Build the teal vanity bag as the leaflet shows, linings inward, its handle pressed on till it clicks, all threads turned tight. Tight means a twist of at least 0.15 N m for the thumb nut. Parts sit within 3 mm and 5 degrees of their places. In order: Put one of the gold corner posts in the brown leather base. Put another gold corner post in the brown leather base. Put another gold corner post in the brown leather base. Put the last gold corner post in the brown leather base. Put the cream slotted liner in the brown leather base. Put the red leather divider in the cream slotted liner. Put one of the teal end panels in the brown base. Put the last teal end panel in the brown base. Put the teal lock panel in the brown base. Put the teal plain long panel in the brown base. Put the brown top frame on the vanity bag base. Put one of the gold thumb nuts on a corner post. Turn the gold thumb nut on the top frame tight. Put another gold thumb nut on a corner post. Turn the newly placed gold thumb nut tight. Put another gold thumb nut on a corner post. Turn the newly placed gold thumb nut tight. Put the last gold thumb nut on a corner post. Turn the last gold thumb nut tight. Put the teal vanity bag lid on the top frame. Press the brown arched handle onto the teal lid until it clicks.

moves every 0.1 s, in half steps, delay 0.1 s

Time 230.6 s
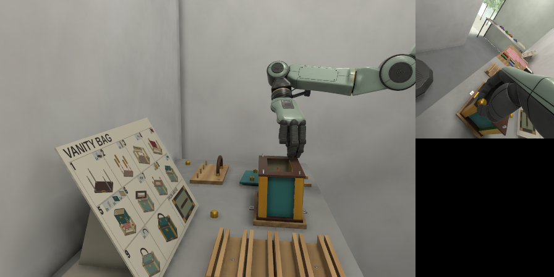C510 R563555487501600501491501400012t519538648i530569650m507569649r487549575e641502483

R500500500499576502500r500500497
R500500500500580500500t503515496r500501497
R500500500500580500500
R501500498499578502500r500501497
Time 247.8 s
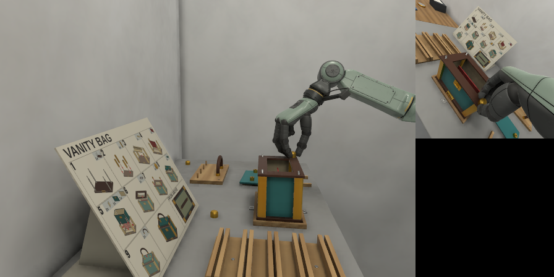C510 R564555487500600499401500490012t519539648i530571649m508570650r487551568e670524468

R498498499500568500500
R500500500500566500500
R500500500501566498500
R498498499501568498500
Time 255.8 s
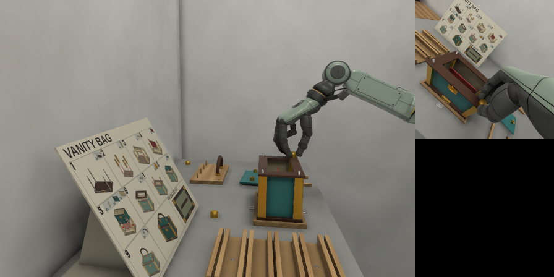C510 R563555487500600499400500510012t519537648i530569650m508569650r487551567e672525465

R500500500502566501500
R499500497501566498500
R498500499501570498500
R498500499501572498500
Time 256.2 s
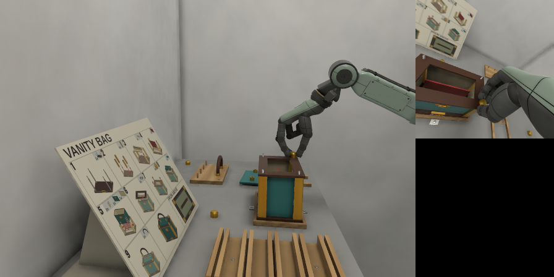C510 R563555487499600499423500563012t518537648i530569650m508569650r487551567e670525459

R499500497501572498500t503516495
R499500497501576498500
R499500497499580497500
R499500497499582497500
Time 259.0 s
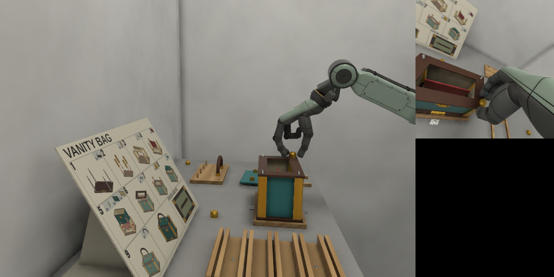C510 R564555487500600500409500541028t520532648i530579650m508580650r487548580e672526462

R499500502497432501500
R499500502497432501500
R499500502498432499500
R499500502498430499500
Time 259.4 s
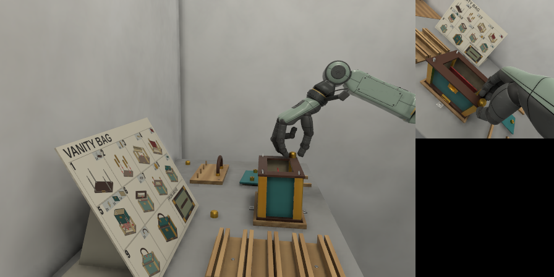C510 R563555487500600500400500496028t520532648i530579650m508580650r487548580e671525467

R500500500498428499500
R500500500498424499500
R500500500498422499500
R501500503498422499500
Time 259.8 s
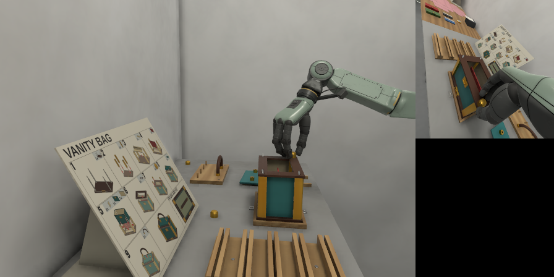C510 R563555487500600501417501444028t520533648i530579650m508580650r487548580e662519474

R500500500498420499500
R500498500499418497500
R500498500499422497500
R500498500500428500500
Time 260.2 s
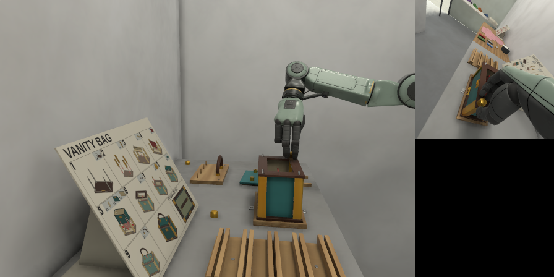C510 R563555487500600500473500404028t520533648i530579650m508580650r487548580e643504483

R500498500500436500500
R500498500501462498500
hold
R503500499500500500500
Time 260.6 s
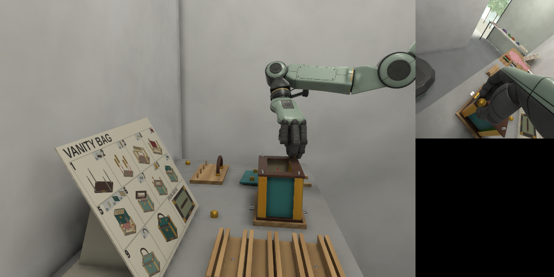C510 R563555487500600500510500401028t520533648i530579650m508580650r487548580e634495484

hold
hold
Rt500501500i500498500m500499500
Rt500504500i500495500m500496500
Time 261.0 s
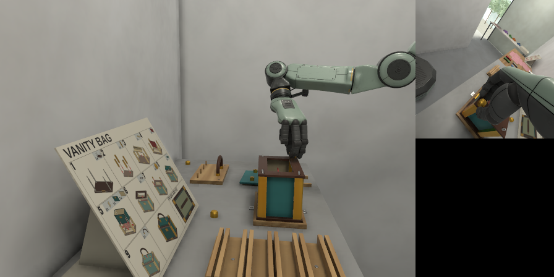C510 R563555487500600500510500400027t520533648i530579650m508579650r487548580e635495484

hold
Rt500504500i500495500m500496500
Rt500503500i500495500m500496500
Rt500503500i500495500m500496500
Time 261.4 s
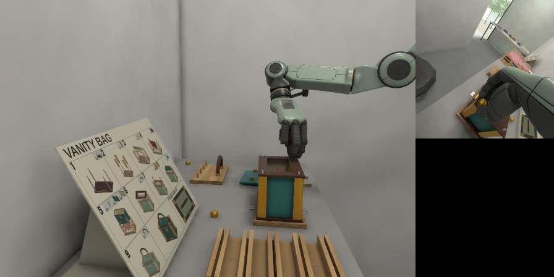C510 R563555487500600500509500400018t520537648i531573650m508574650r487548580e635495484

Rt500498500i500495500m500496500
Rt500498500i500500499m500496500
Ri500501499m500498500
Rt500507499i499496499m500498499r500500499
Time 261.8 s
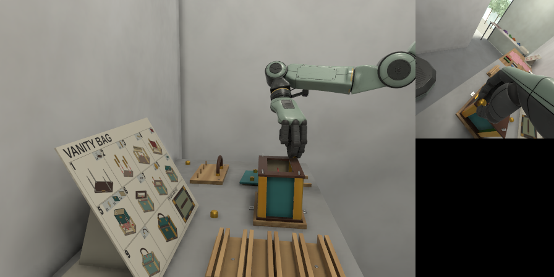C510 R563555487500600500509500400017t520535649i531571650m508571650r487548580e635495484

R499500502t501513497i499493499m500496498r500500496
Rt500509498i499494499m500498498
R500500500500506500500t501508498i499494498m500497498r500500496
R500500500500532500500t501509498i499493498m500496498r500500497
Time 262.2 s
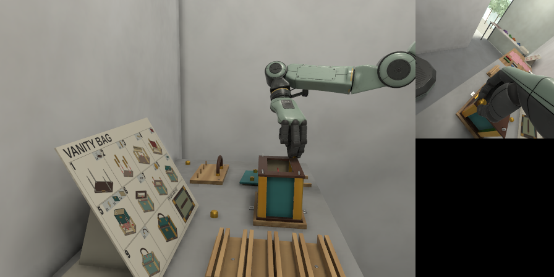C510 R563555487500600500508500400013t520538648i531570650m508571649r487548576e635496484

R500500500500558500500t501510497r500500497
R500500500500570500500t501512497i499493498m500495499r500501497
R499500502500576500500t502514496i498492497m500495498r500501497
R500500500500580500500t502515496i498491497m499493497r500501497
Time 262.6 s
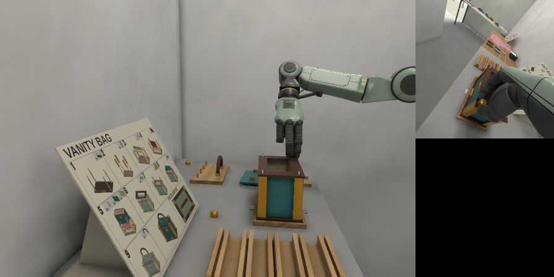C510 R563555487501600500458501409013t519539648i531570650m508571650r487549572e648509481

R500502500499582502500r500501497
R500500500501580503500t503515496
R500500500502576501500m500494498r500501498
R500502500500574500500
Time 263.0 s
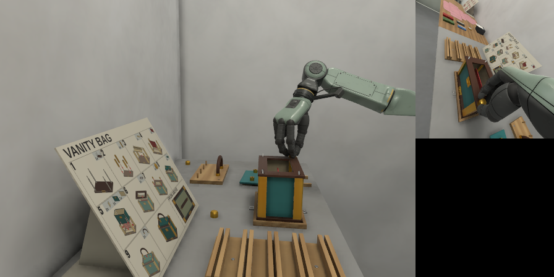C510 R563555487500600500417500444012t519539648i531570650m507570649r487550569e660518476

R500502500500574500500r500502499
R500500500500572500500
R500500500502570501500
R500502500502568501500
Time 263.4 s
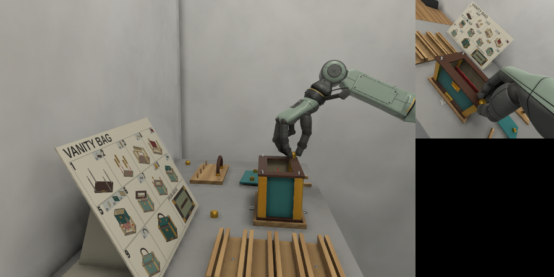C510 R563555487501600499400501497012t519539648i531570650m508570649r487552568e670524468

R500500500500566500500
R500500500500566500500
R500502500500568500500
R500500500500570500500
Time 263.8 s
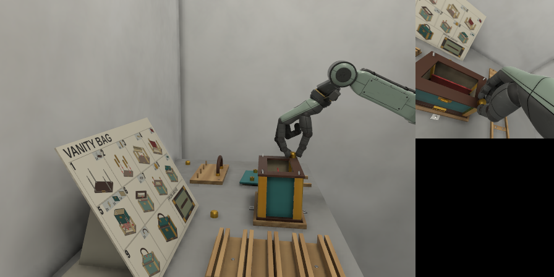C510 R563555487500600499412500547012t519539648i531570650m508570649r487552568e672526462

R500500500501570498500i498490496
R500502500501572498500
R498500499501574498500
R500500500501578498500
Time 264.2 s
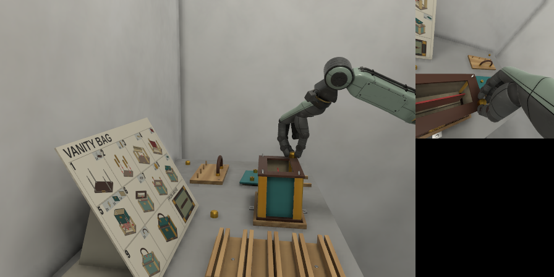C510 R563555487500600499449501586011t518539648i532569650m508570649r487552568e666524458

R500500500500580500500t506515496m500495498
R500500500500582500500
R499500502501582498500t507512497i497493498m500495498
R500500500501562498500t507511497m500495498
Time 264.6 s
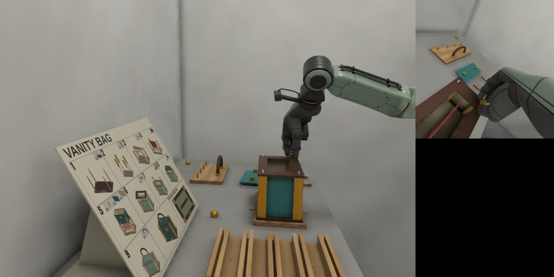C510 R563555487499600499509501600011t517539648i532568650m508571650r487552568e652516455

R500500500501528498500t507510497i498494498m500496498
R502500501500506500500m500494498
Rt502511497m500493497
R502500501500500500500t502513496i499494497
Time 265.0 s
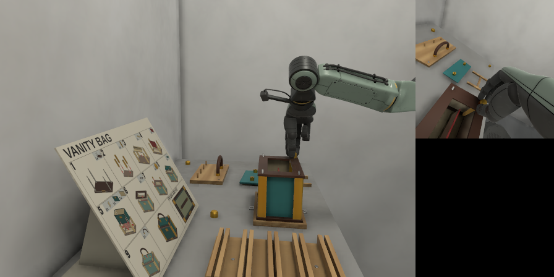C510 R563555487500600500529500596012t521539648i531567650m508572650r487552568e644510455

R500500500t501507499i499497499m500496499
R500500500500496500500t501500500i500500501m499500500
R500500500500494500500t500499500i500501500m500501500
R501500498500494500500i500501500m500501500
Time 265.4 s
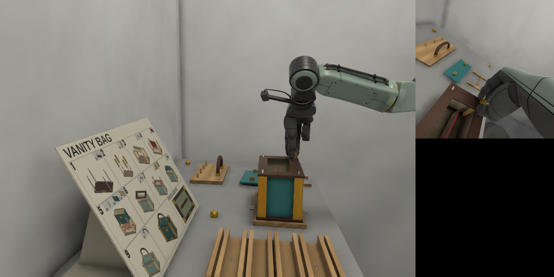C510 R563555487500600500527500596013t521538649i531568650m508572650r487552568e644510455

R501502498500490500500t500499500m500501500
R499502497500488500500i499501500m500502500
R501502498500472500500t500495500i499505500m500506500r500500501
R500500500499442502500t499495500i500511500m500507500r500498505
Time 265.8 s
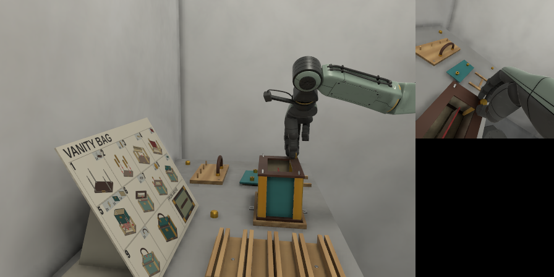C510 R563555487500600500514500599018t521536648i530571650m508576650r487552568e648513455

R500500500499424502500i500511499r500499506
R502500501500420500500t498498500i500507500m500501500r500499506
R502500501500420500500i500501500r500499506
R499500502499422502500t499501500i500498500r500498505
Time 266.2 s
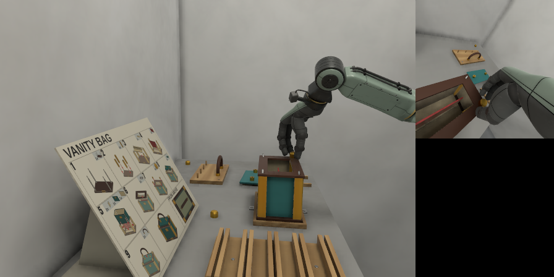C510 R563555487501600500456501590029t520532648i531581650m508580650r487550575e663522457

R500500500499426502500i500498500r500498504
R500500500499428502500
R500500500499430502500
R499500502499432502500r500500501
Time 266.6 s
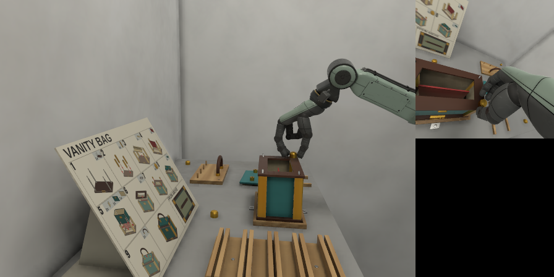C510 R563555486501600500415501552027t519533649i530579650m508580650r487548579e671526461

R499500502499432502500
R499500502499432502500
R499500502497432501500
R500500500498432499500
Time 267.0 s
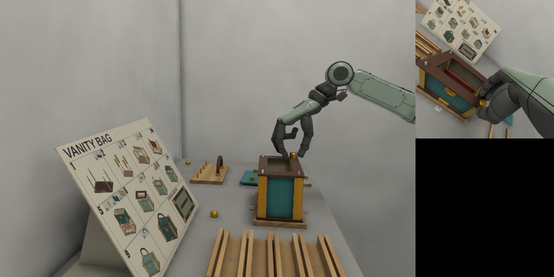C510 R563555487500600500400500503027t519533649i530579650m508580650r487548580e671525466

R500500500498430499500
R499500502497446501500
R499500502497476501500
hold
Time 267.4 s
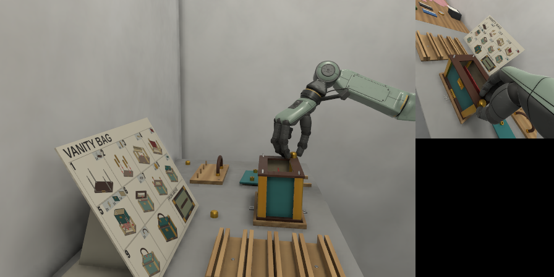C510 R563555487500600500406500466027t519533649i530579650m508579650r487548580e667523471

R501498498500500500500
hold
hold
Rt500503500i500497500m500496500
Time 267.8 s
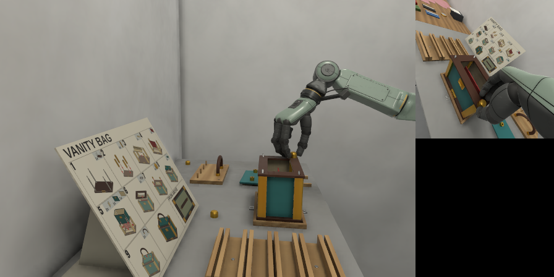C510 R563555486500600500406500465027t519533649i530579650m508579650r487548580e666522471

Rt500507500i500494500m500493500
Rt500510500i500491500m500490500
R500500500t500499500i500496500m500494500
Ri500495500m500495499
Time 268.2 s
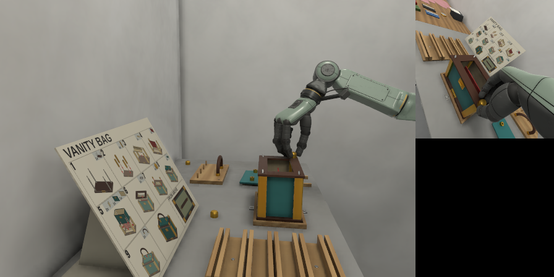C510 R563555487500600500406500465016t519537649i531572650m508572650r487548580e666522471

Rt501507498i500499499m500497498
Rt502518496i499494498m500493497r500500497
Rt502519495m500494497r500500496
R500500500500516500500t502518495i499495498m500493497
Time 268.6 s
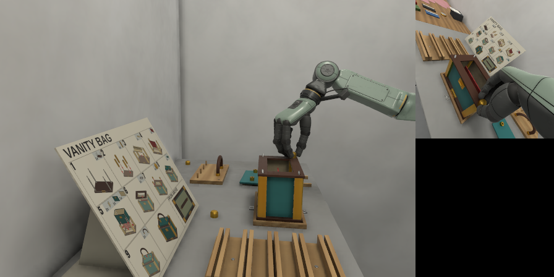C510 R563555487500600500406500465013t519537649i530570649m508570650r487548578e666522471

R498500499500544500500t502519494i499493498m499491496r500500496
R499500497500564500500t502520493i499492497
R499500497500570500500t503523493i498491497m499489495r500500497
R498500499500570500500t506525492i498491497m499487494r500501497
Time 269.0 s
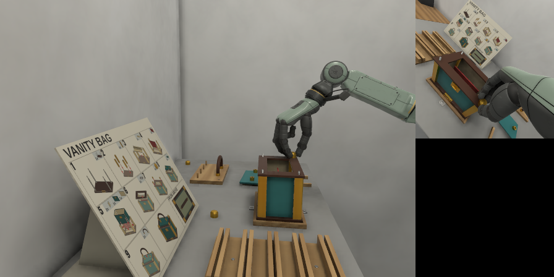C510 R563555486500600499400500507011t515539648i531568649m508571650r487548573e672525466

R499500502502570501500t509526491r500501497
R499498502502550501500t512526491m499486493r500501497
R499498502500522500500t514526491m500485493r500501497
hold
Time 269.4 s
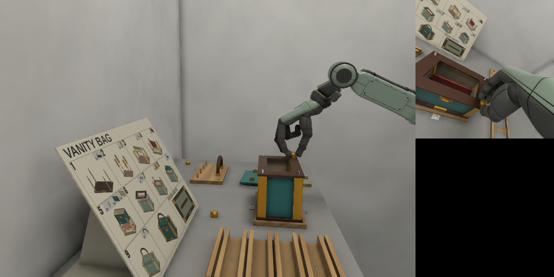C510 R563555487500600499409500542010t512540648i531568649m507570650r487550569e673526462

hold
Rt513524492i497490496m499487494r500502499
R499498497501498498500t506512497i499495498m499494497r500501500
R499500497500496500500t499500500i500499500m499500500r500499500
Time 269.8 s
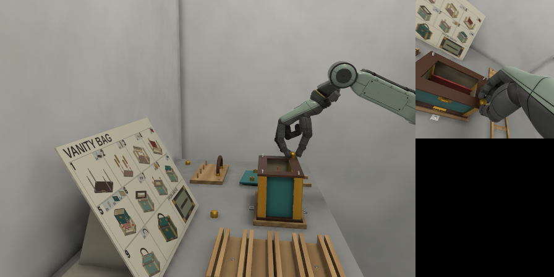C510 R563555487500600500409500542010t514540648i531569649m508570650r487551568e672526462

R499498497500494500500t500499500i500501500m500501500
R498498499500492500500
R498500499500490500500t501500500i500501500m501501500
R500500500500484500500t501499500i500501500m500501500
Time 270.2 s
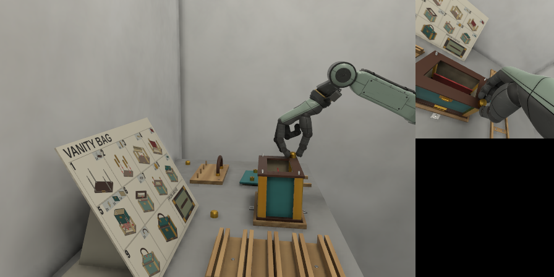C510 R563555487500600500407500536015t512537648i531571650m508572650r487550568e672526462

R500500500500464500500t502496500i500506500m500506500r500500502
R500500500500444500500t505494500i500507500m500507499r500499506
R502500501500436500500t506495500i500506500m500506500r500499507
R502500501500432500500t504499500i500504500m500502500r500499507
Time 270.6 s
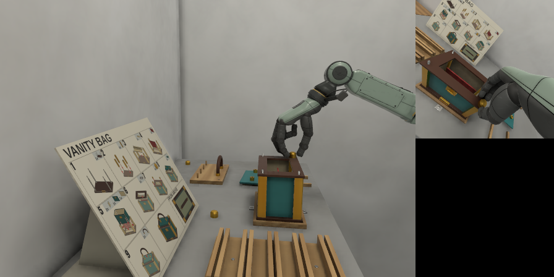C510 R563555487500600500400500505025t516533648i531576650m508578649r487549572e672525465

R500500500498432499500r500500505
R500500500497454501500r500500504
R499500502497482501500
Rt501500500
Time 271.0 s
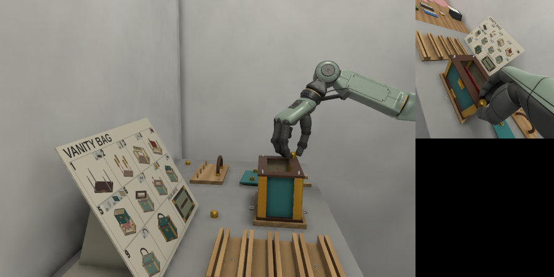C510 R563555487500600500406500466027t519533648i531579650m508579650r487548579e667522471

hold
hold
hold
Rt500501500i500499500m500497500
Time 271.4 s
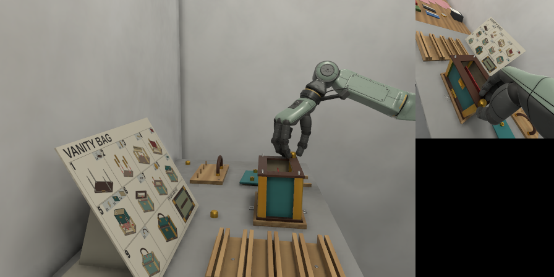C510 R563555487500600499406500465027t519533648i531579650m508579650r487548579e666522471

Rt500505500i500495500m500494500
Rt500508500i500492500m500491500
Rt500510500i499490500m500495500
Rt500498500i499496500m500495500
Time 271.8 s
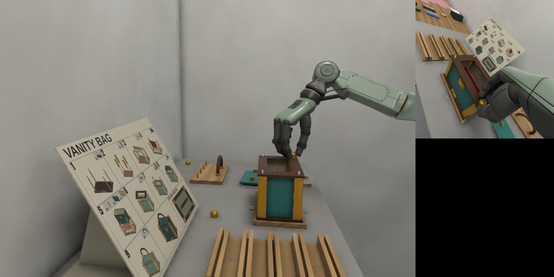C510 R563555487500600499406500465016t519537649i531572650m508572650r487548579e666522471

Rt501500500m500499500
Rt501509498i499498499m500495498r500500499
Rt502520494i499493497m499492496r500500497
Rt502521494m499492496r500500496
